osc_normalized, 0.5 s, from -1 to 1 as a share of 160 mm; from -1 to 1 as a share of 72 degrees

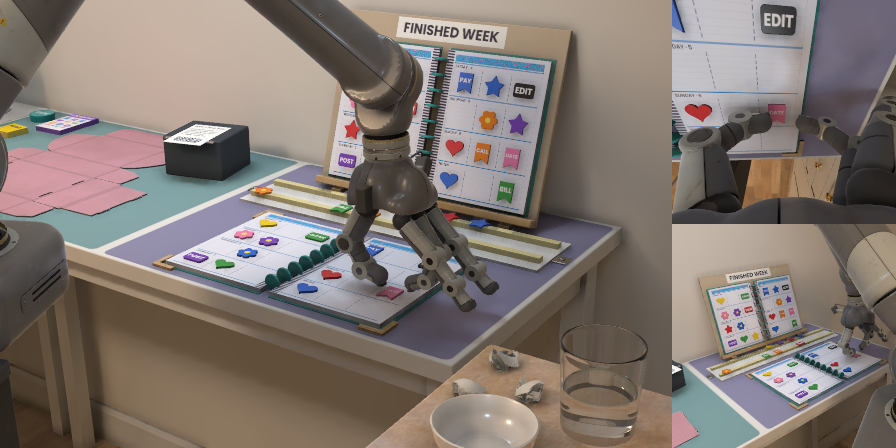R 296 -482 24, -3 -7 -100, -41 -91 8, 29, tips 0 -27 158, 30 120 161, 0 25 160, -30 121 160. Base. Camera -916 -667 589, 91 20 -36, 21 -98 -2

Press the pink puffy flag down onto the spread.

[-0.032, -0.055, -0.087, -0.016, 0.011, -0.001, 0.62, 0.000, 0.000, 0.000, 0.000, 0.006, -0.004, 0.000, 0.000, 0.000, 0.000, 0.018, -0.013, 0.000, 0.000, 0.000]
